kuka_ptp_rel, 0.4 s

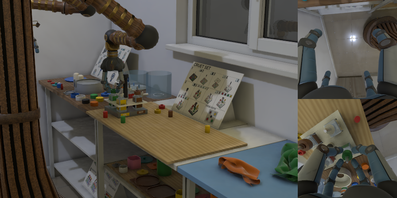R joints 20 54 -105 106 51 -88 -16, 454 89 139, 0 0 -100, -29 96 0, 44, tips 0 -31 179, 32 0 179, 0 32 179, -32 0 179. L joints 20 68 101 131 -66 -96 -20, 111 655 309, 0 0 -100, 66 -75 0, 195, tips 0 110 179, 110 0 179, 0 -110 179, -110 0 179. Torso joints 561. Base. Camera -548 -2062 698, 48 84 -25, 87 -49 0

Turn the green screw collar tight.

R: PTP_REL {A1 0.10, A2 -0.11, A3 -0.17, A4 -0.17, A5 -0.15, A6 0.19, A7 -0.12}
R: GRIP(42.6)
R: SET_index({index_x -1.4, index_y 0.0, index_z -0.2})
R: SET_middle({middle_x 0.0, middle_y -1.5, middle_z 0.1})
R: SET_ring({ring_x 1.4, ring_y 0.3, ring_z -0.2})
